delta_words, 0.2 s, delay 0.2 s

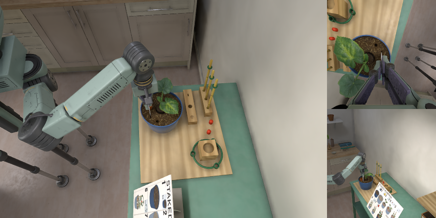R -86 665 411, 0 100 1, -97 0 -24, 0. Base. Camera 881, -3 87 50, 100 4 0

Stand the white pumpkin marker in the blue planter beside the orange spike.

R down 6 tipaway 0 close 1 B500500500
